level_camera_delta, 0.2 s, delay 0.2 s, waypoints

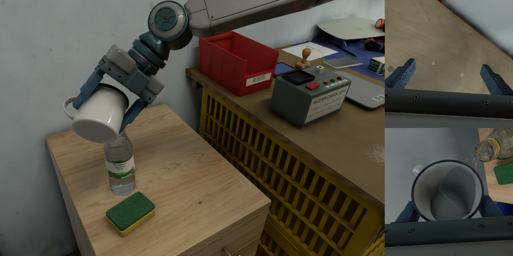R -157 307 467, -61 71 -35, 69 70 20, 81. L 255 131 -481, -37 89 -25, -85 -22 48, 110. Camera 569, 3 58 82, 100 -5 0

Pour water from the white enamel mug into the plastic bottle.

R501498502495500501490 L500500500500500500500
